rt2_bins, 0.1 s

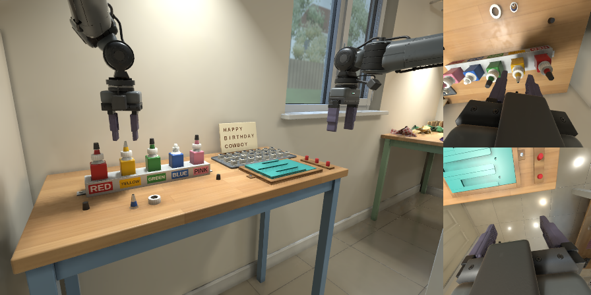R 220 -250 180, 0 0 -100, 0 -100 0, 94. L 499 363 157, 8 -2 -100, 39 92 1, 41. Base. Camera -165 485 269, 81 -55 -22, -56 -83 2

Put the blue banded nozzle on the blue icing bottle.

0 128 128 128 128 128 128 0 114 129 119 126 123 165 144 128 128 128
